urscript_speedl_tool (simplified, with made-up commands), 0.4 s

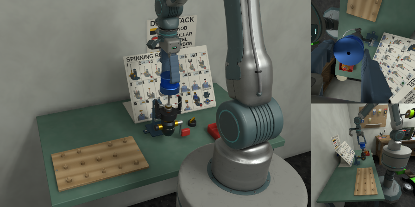R 49 532 1087, 0 100 0, -36 0 93, 71. Base. Camera 836, 1 52 85, 100 -2 0

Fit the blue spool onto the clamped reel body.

speedl(in_tool([0.001, 0.001, 0.012, 0.00, 0.00, 0.00]), a=5)
rq_move(85)
set_base([0.000, 0.000, 0.000])
